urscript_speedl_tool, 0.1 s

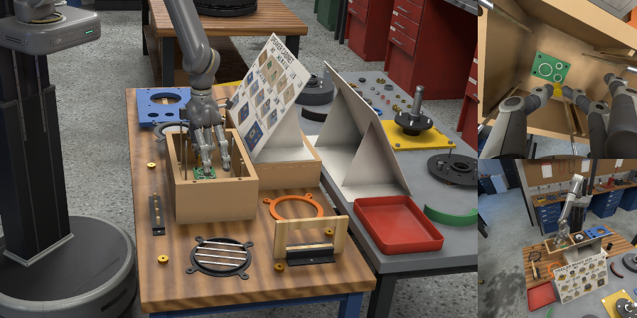R -72 787 1502, 2 100 -5, 50 -5 -87, 12, tips 0 -18 176, 30 94 176, 0 17 177, -30 96 176. Base. Camera 1694, 2 47 88, 100 -5 0

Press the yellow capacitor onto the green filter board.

speedl(in_tool([-0.002, 0.006, 0.063, 0.00, 0.00, 0.00]), a=5)
rq_move(254)
set_thumb([0.000, 0.000, 0.000])
set_index([0.000, 0.000, 0.000])
set_middle([0.000, 0.000, 0.000])
set_ring([0.000, 0.000, 0.000])
set_base([0.000, 0.000, 0.00])
